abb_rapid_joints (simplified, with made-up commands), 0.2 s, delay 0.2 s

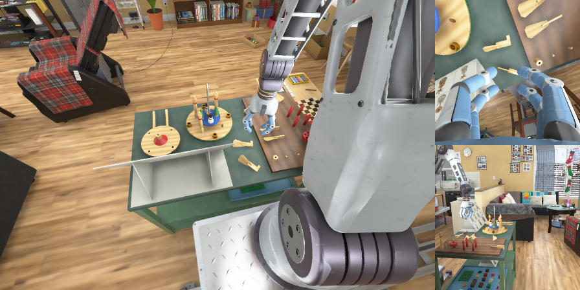R joints 12 30 129 4 26 101, 624 -74 186, -7 5 -100, -44 -90 -1, 34, tips 18 -25 146, 18 25 146, -18 25 146, -18 -25 146. Torso joints 504. Base. Camera 230 174 703, 55 -13 -82, -22 -98 0
MoveAbsJ [11.9,29.9,128.6,4.2,26.1,100.6], v10, fine, tool0;
g_MoveTo 33.7;
Set_thumb [18.4,-25.0,146.4];
Set_index [18.4,24.7,146.3];
Set_middle [-18.4,24.8,146.2];
Set_ring [-18.4,-24.9,146.2];
Set_torso [503.6];
Set_base [0.0,0.0,0.0];

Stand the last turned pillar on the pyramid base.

MoveAbsJ [30.0,29.0,130.2,6.3,24.7,115.8], v400, fine, tool0;
g_MoveTo 33.5;
Set_index [18.4,24.8,146.3];
Set_middle [-18.4,24.9,146.1];
Set_ring [-18.4,-25.0,146.1];
Set_base [0.0,-0.1,0.0];
